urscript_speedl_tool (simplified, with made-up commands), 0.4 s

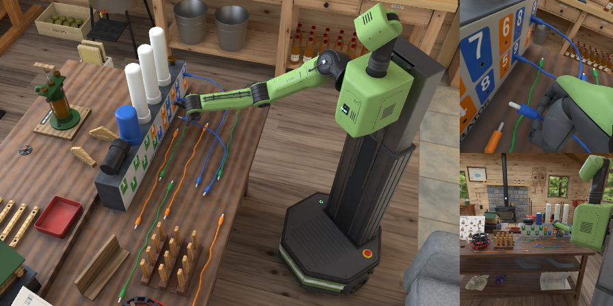R -180 1498 1439, -28 96 -8, 32 17 93, 0, tips 18 37 106, 19 53 107, 7 45 62, -10 44 55. Base. Camera 2345, 0 76 65, 100 0 0

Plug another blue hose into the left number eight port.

speedl(in_tool([0.064, 0.029, 0.076, 0.16, 0.24, -0.08]), a=5)
rq_move(254)
set_thumb([0.001, 0.002, -0.002])
set_index([0.000, 0.000, 0.000])
set_middle([0.000, 0.000, 0.000])
set_ring([0.000, 0.000, 0.000])
set_base([0.000, 0.000, 0.000])
